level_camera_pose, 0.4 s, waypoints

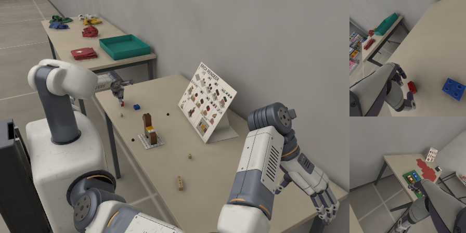R 291 524 455, 0 100 0, 80 0 -60, 96, tips 15 -12 123, 21 106 124, 4 106 125, -13 107 122, -28 104 102. L -347 827 1523, 0 100 0, 7 0 -100, 24, tips 16 -19 107, 16 -74 107, 7 -43 74, -10 -40 66, -21 -39 59. Base. Camera 853, -1 53 85, 100 2 0
R573631364500600500580500440096t500500500i500500500m500500500r500500500l500500500 L413707631500600500507500400024t500500500i500500500m500500500r500500500l500500500 B500500500

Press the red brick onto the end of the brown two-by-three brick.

L413710631500600500507500400016t501494500i501509501m500500499l501500499
